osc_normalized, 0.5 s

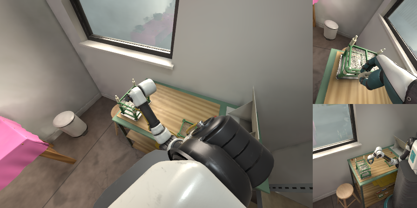R 464 -248 217, 0 0 -100, 100 -7 0, 11, tips 15 33 124, 24 59 125, 7 60 125, -10 43 56, -22 42 51. Base. Head -40 52. Camera 49 -52 754, 48 -40 -78, -64 -77 0

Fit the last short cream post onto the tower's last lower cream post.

[0.076, 0.255, 0.028, 0.001, 0.000, 0.222, 1.00, 0.006, 0.006, 0.000, 0.000, 0.000, 0.000, 0.000, 0.000, 0.000, 0.000, 0.000, 0.000, 0.000, 0.000, 0.000, 0.000, 0.000, 0.000, 0.000, 0.000]
